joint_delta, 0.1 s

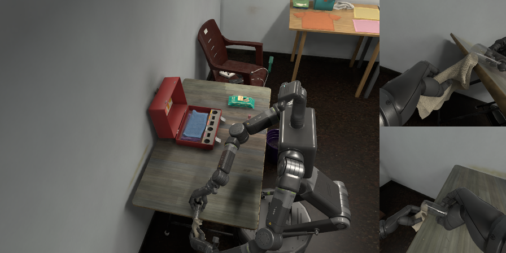R joints 72 -22 -93 59 27 -57 103, 467 320 753, -2 46 -89, 100 5 1, 27, tips 15 26 124, 19 68 125, 3 67 125, -12 59 121, -28 63 109. L joints 18 54 -47 56 7 44 118, 465 381 622, 29 -89 -36, -95 -30 -3, 0, tips 35 -46 120, 19 -61 126, 5 -51 122, -12 -51 122, -27 -54 109. Torso joints 214. Base. Camera 248 1167 2257, 19 -68 -71, -97 -23 -4

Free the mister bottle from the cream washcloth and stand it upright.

R499500500496506501494485t502540482i501473489m501486495r500499500l500500500 L507488488475491502508500t487469482i501527488m500505497r500500500l500499500 T499 B500500500
